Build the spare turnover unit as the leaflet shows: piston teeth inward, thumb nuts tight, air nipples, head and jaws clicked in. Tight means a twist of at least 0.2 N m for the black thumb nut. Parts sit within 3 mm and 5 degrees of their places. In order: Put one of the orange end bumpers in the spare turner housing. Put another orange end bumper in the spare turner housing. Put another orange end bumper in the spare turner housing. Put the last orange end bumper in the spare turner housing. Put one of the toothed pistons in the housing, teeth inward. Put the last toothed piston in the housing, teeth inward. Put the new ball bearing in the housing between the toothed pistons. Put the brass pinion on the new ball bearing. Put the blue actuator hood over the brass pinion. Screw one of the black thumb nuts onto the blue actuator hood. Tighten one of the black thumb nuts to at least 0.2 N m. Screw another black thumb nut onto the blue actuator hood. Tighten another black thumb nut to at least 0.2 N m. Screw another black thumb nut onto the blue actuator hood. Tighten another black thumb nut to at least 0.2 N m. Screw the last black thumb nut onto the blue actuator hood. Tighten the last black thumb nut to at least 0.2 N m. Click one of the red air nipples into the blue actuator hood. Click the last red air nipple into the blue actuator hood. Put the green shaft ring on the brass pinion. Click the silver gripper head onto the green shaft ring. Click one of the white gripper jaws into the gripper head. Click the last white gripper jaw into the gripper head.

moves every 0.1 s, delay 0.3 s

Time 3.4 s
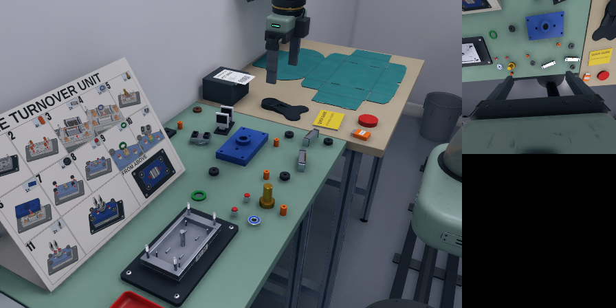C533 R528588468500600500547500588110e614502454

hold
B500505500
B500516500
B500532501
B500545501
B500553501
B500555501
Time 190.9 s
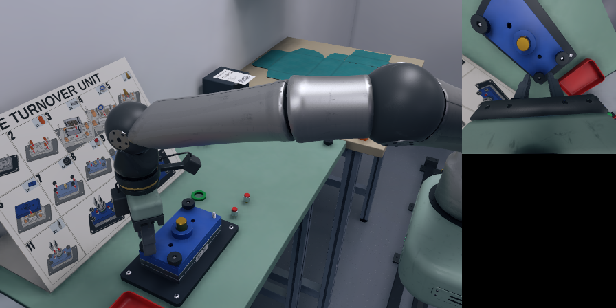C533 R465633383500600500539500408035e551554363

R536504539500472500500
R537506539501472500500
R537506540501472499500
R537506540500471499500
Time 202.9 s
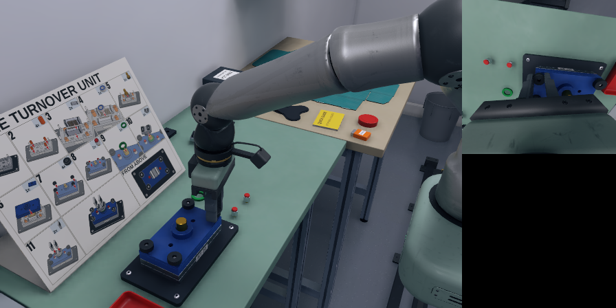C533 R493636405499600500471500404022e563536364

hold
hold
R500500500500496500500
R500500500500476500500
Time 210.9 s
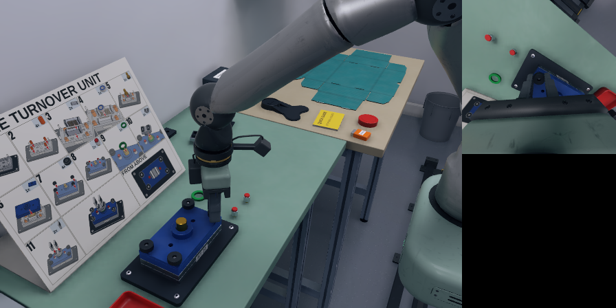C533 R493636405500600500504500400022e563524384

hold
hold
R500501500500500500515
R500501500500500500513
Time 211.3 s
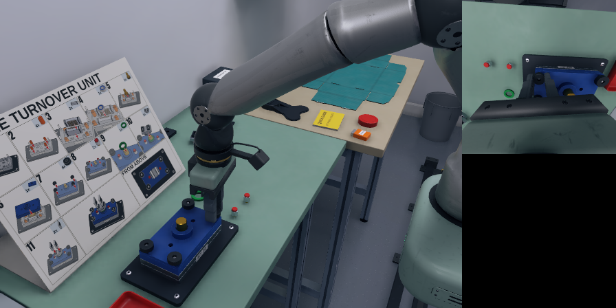C533 R493636405499600500466500406022e563528375

hold
hold
R501500500500487500500e500499501
R500500500500463500500
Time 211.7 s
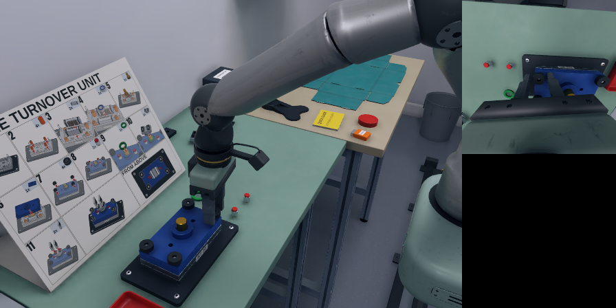C533 R493636405499600500466500406035e563528375

R500500500500446500500
R500499501500441500500
R500499500500442500500
R500500500500442500500
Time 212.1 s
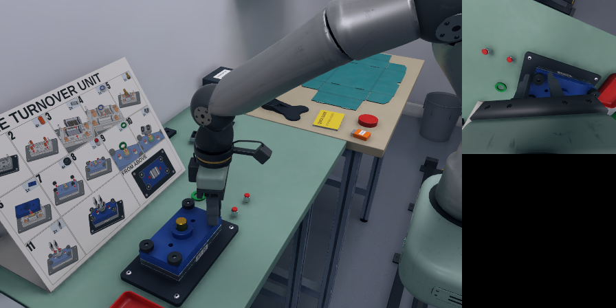C533 R493636405500600500502500400035e563527377

R500500500500441500500
R500499500500441500500
R500500500500441500500
R500500500500441500500
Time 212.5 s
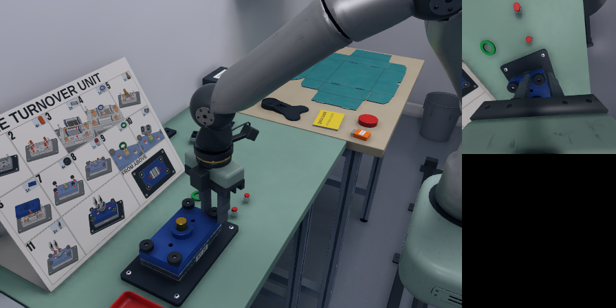C533 R493636405500600500579500439035e563523386

R500500500500442500500
R500500500500442500500
R500500500500441499500
R500500500500441499500
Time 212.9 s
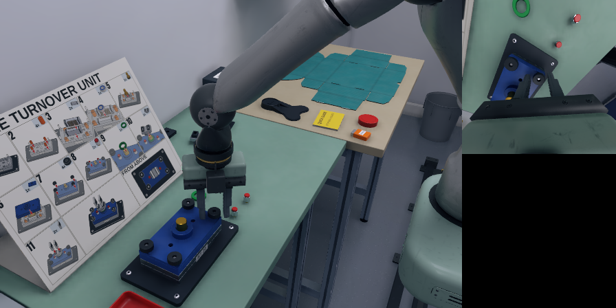C533 R493636405500600500597500525035e563520395

R500500500499441500500
R500500500499442500500
R500500501500442500500
R500500500500441500500
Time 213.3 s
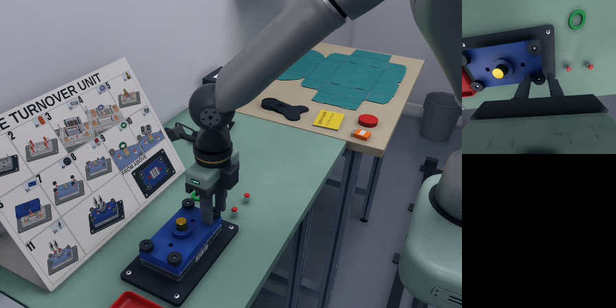C533 R493636405500600500541500591035e562519403

R501500500500442500500e500500514
R500500500500441500500
R500500499500441500500
R500500501500442500500
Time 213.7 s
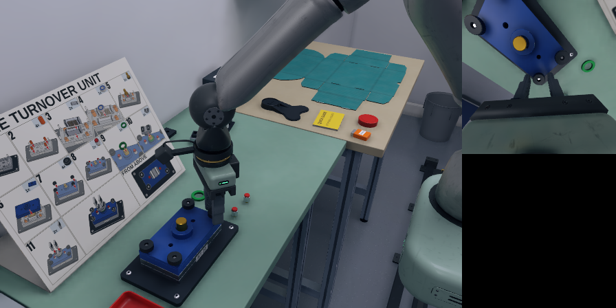C533 R493636405500600500455500589035e562519412

R500500500500442500500
R500500500500441500500
R500500500500441500500
R500500500500441500500
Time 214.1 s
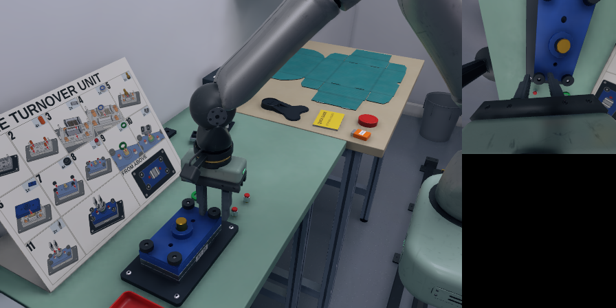C533 R493636405500600500402500521035e562520419

R500500500500442500500
R500500500500442500500
R500500500499455500500
R500500500499478500500
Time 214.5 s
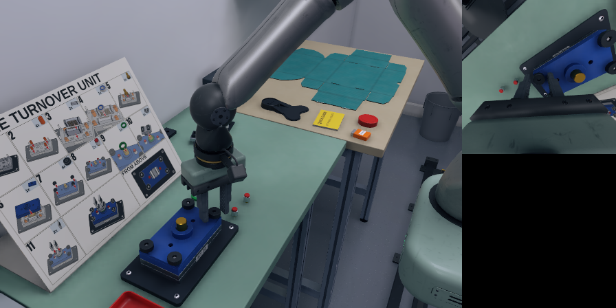C533 R493636405500600501423500436035e561521427

R500500500500495500465
hold
hold
R500500500500500500500
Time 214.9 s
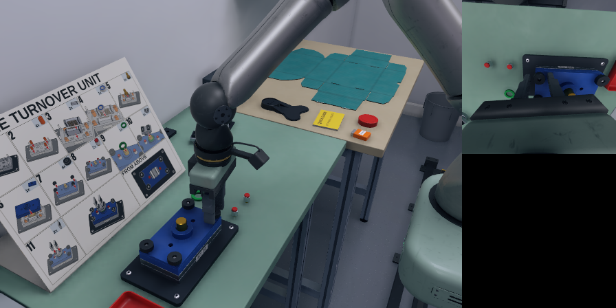C533 R493636405500600500466500406035e560524434

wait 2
R500500500500523500500
R500500500500547500500
R500500500500555500500
R500500500500555500500
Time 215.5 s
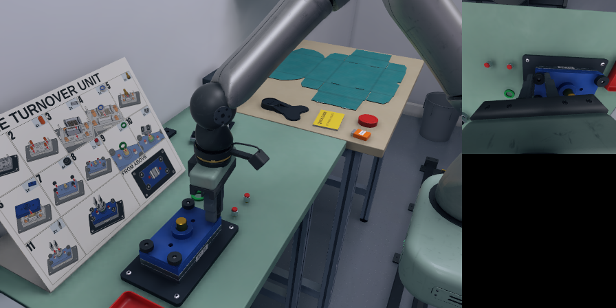C533 R493636405500600500461500408022e560524434

R500500500500555500500
R500500500500555500500
R500500500501555500500e501496478
R500500500501554500500
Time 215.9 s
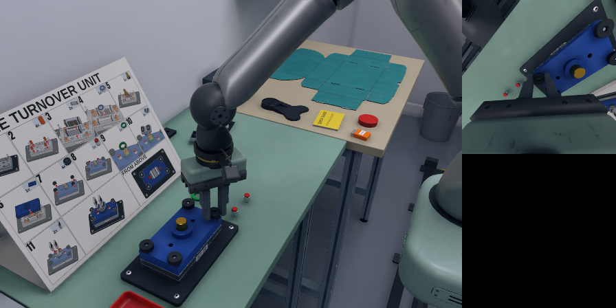C533 R493636405500600500406500466022e561521427

R500500500500554500500
R500500500500555500500
R501500500500555500500
R501500500500555500500
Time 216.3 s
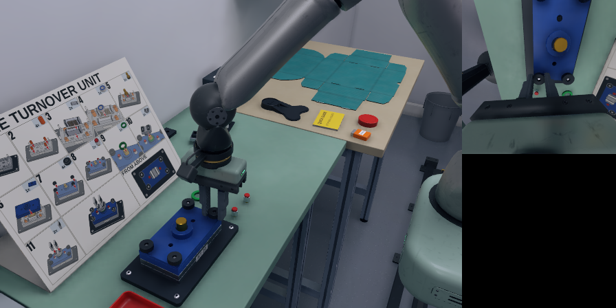C533 R493636405500600500412500547022e562519418

R501500500500555499500
R501500500500555499500
R501500500500554500500
R501500500500554500500
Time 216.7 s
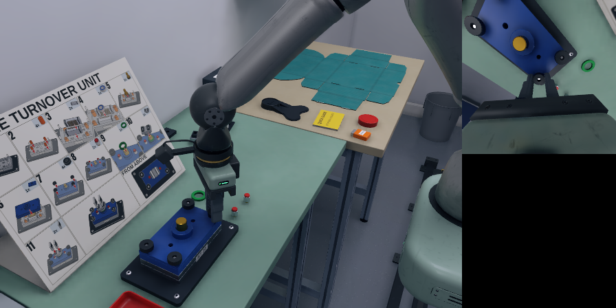C533 R493636405500600500466500594022e562519411

R501500500500555500500
R501500500500555500500
R501500500500555500500e500503480
R500500500500555500500
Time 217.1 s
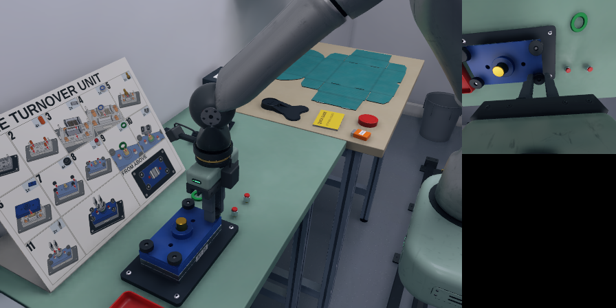C533 R493636405500600500556500583022e562519404

R500501500500554500500
R500501500500554500500
R500501500500555500500
R500501500500555500500
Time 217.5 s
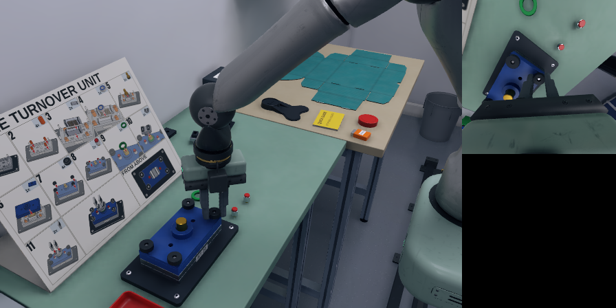C533 R493636405500600500599500514022e563520396

R500501500500555500500
R500501500500555500500
R500501500500555500500
R500501500500555500500
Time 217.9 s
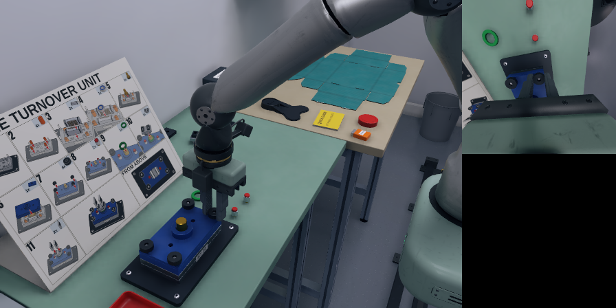C533 R493636405500600500583500445022e563522388

R500501500500555500500
R500501500500551500500e499518470
R500501500500531500500
R500500500500511500500
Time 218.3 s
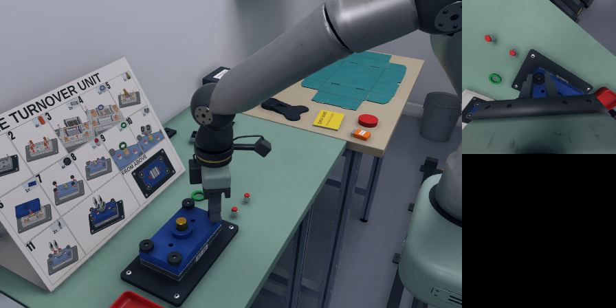C533 R493636405499600500504500400022e563525380

hold
hold
R500500500500499500514
R500500500500499500513
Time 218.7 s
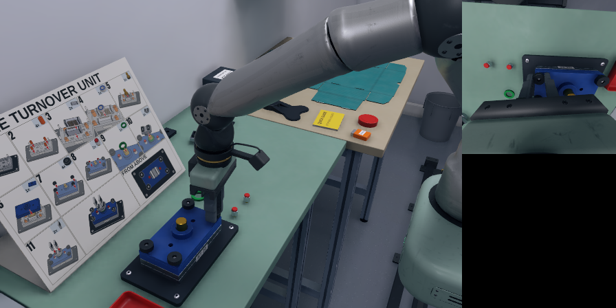C533 R493636405499600500465499406022e563530372

hold
hold
R500501500500496500500
R500501500500475500500
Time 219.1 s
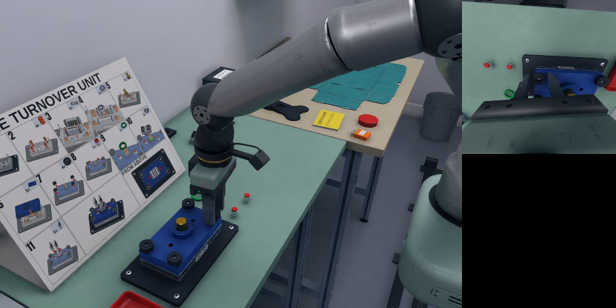C533 R493636405499600500466499406035e563530372

R500500500500453500500
R500499501500443500500
R500499500500442500500e500491518
R500500500500442500500
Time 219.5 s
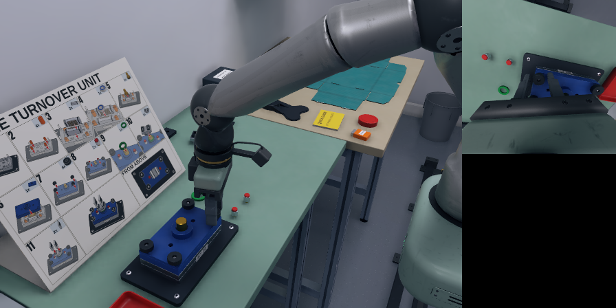C533 R493636405500600500491500400035e563529374

R500500500500441500500
R500500500500441500500
R500500500500441500500
R500500500500441500500
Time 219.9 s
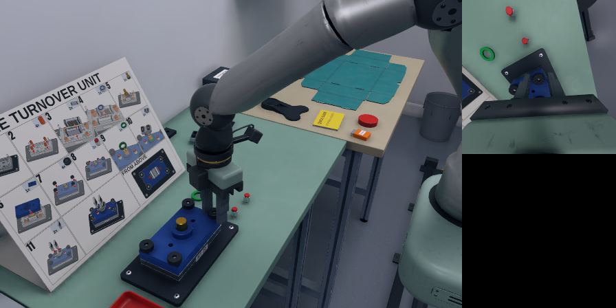C533 R493636405500600500564500423035e563525382

R500500500500441500500
R500500500500442500500
R500500500500442500500
R500500500500442500500
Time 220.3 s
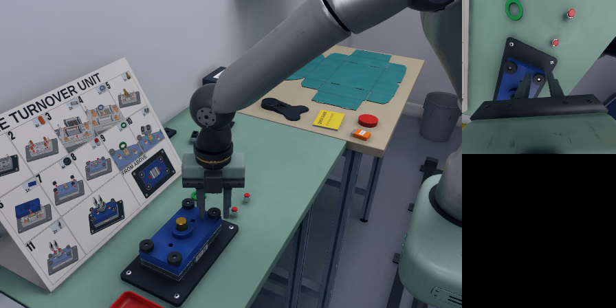C533 R493636405500600500599500513035e563521391

R500500500500441499500
R500500500500441499500
R500500500500442500500
R501500500500441500500e500499515
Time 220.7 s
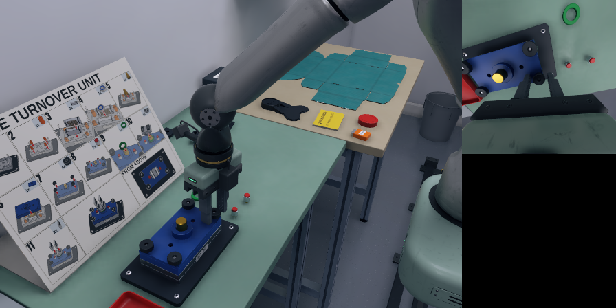C533 R493636405500600500552500586035e563520400

R500500500500441500500
R500500500500441500500
R500500501500441500500
R500500500500441499500
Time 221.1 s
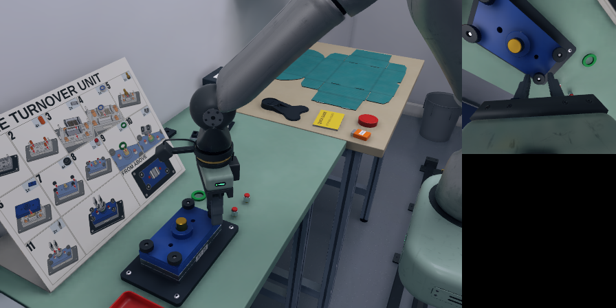C533 R493636405500600501465499594035e562519407

R500500500500442499500
R500500500500442500500
R500500500499441500500
R500500500499441500500
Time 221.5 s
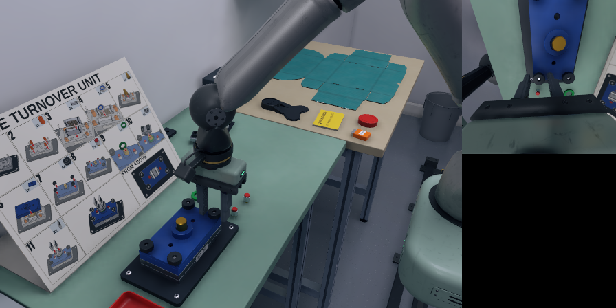C533 R493636405500600501405500531035e562519416

R500500500500442500500e499503516
R500500500500442500500
R500500499500445500500
R500500501500466500500
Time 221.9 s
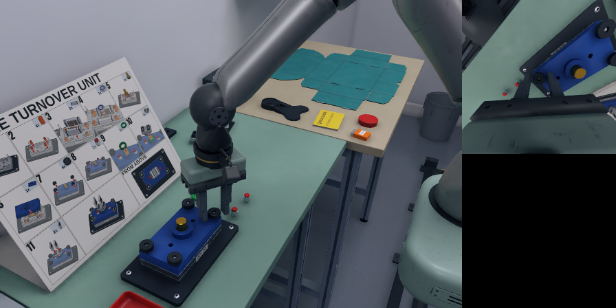C533 R493636405500600500416500446035e561521424

R500501500500488500465
hold
R500500500
hold
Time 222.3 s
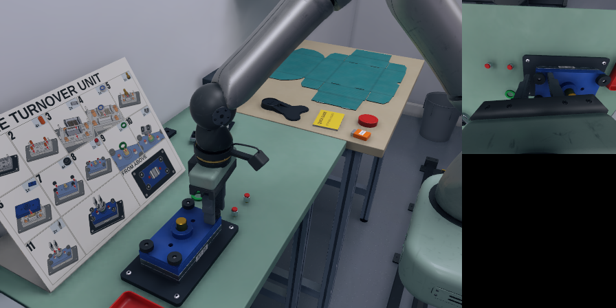C533 R493636405500600500465500406034e561523431

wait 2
R500500500500523500500
R500500500500545500500
R500500500500552500500
R500500500500552500500
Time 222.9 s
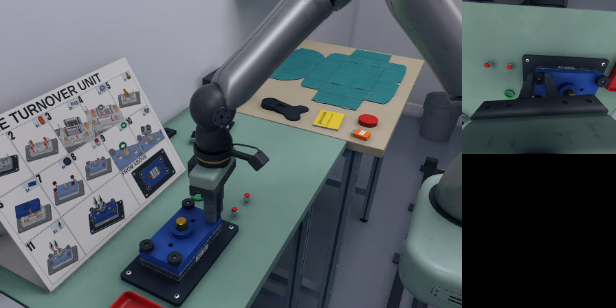C533 R493636405500600500466500406022e560523431

R500500500500553500500
R500500500500552500500
R500500500500552500500
R500500500500553500500
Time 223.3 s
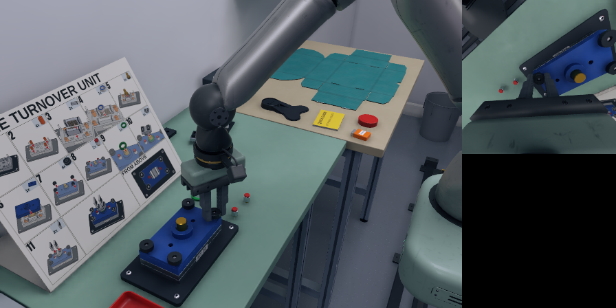C533 R493636405500600500411500454022e561521424

R500500500500553500500e501498480
R500500500501552500500
R500500500501552500500
R500500500500552500500
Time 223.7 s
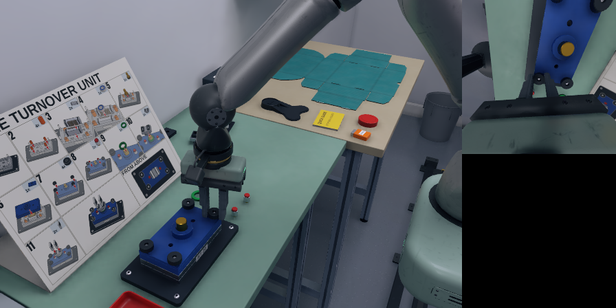C533 R493636405500600500405500531022e562520417

R500500500500552500500
R500500500500552500500
R500500500500553500500
R500500500500553500500
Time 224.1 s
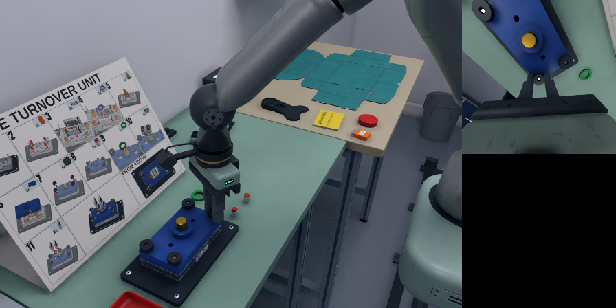C533 R493636405500600500448500585022e562519409

R500500500500553500500
R500500500500552500500
R500500500500552500500
R500501500500553500500
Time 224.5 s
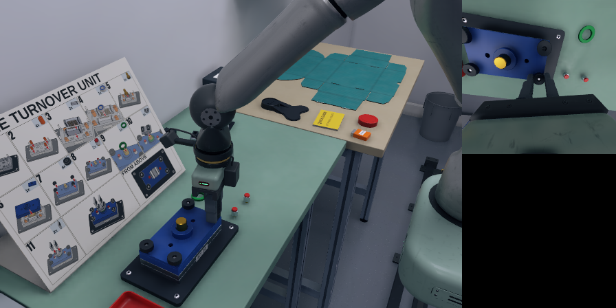C533 R493636405500600500534500594022e562519402

R500501500500553500500
R500501500500552499500e500506479
R500501500500552500500
R500501500500553500500
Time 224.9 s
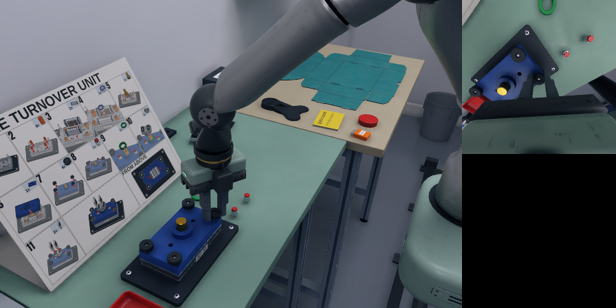C533 R493636405500600500592500540022e563520395

R500501500500552500500
R500501500500551500500
R500501500500546500500
R500501500500539500500
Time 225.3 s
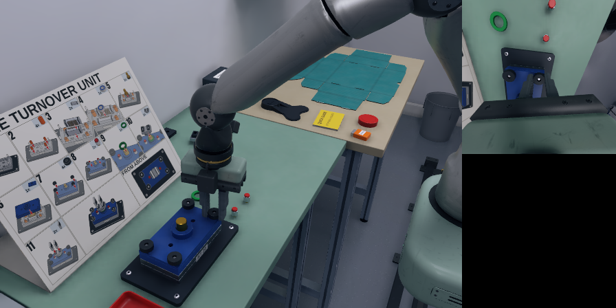C533 R493636405500600499593500462022e563523387

R500500500500532500500
R500500500500525500500
R500500500500515500500
hold
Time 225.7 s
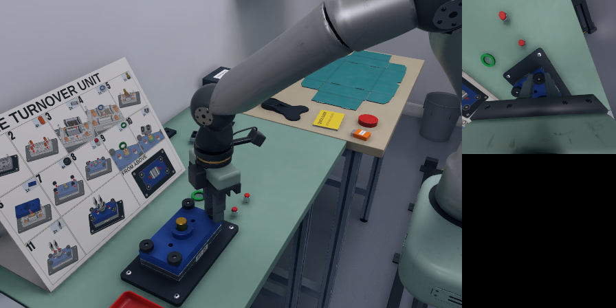C533 R493636405499600500548500412022e563525380

hold
R500500500500502499514
R500500500500502499513
R500500500500501500500
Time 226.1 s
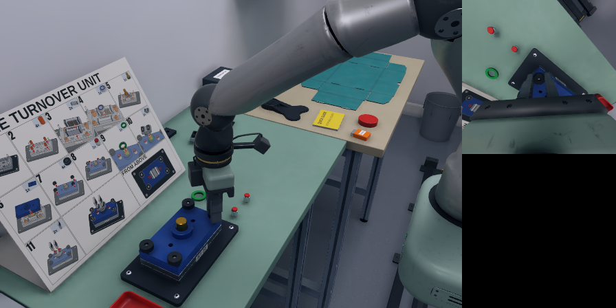C533 R493636405499600500527500404022e563526378

hold
hold
hold
R501491501
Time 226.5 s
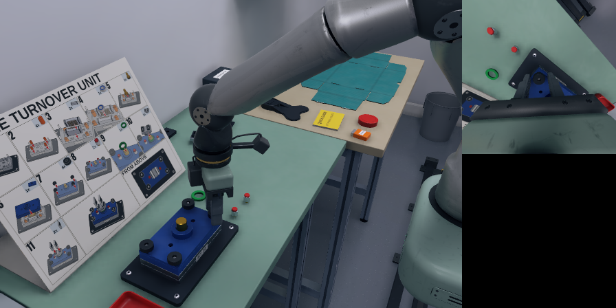C533 R493636405500600500526500403035e563527378

R503483504500496500500
R511486516500481500500
R519497529500466500497
R521512533500462500500
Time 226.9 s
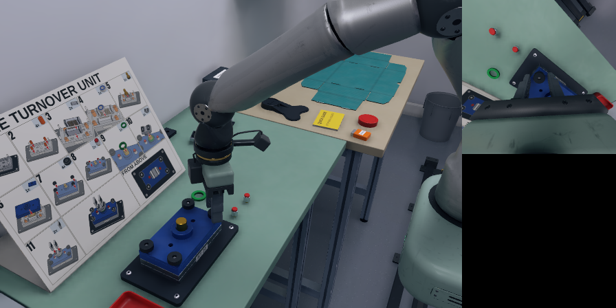C533 R493634405500600500527500404035e564526378

R519524529500466500500
R512525519500478500500
R506518509501490500500
R502509502
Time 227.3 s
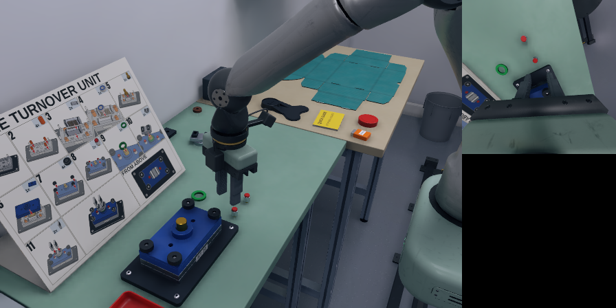C533 R501635417500600500568500427032e566520388

R501503500500499500500
hold
hold
hold
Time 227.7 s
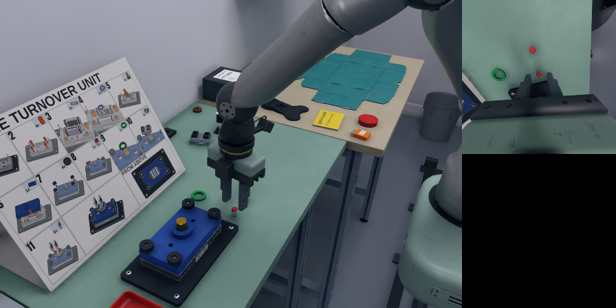C533 R503642421500600500578501438032e563521392

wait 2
R499507500
R500514500
R500516500
R500513500
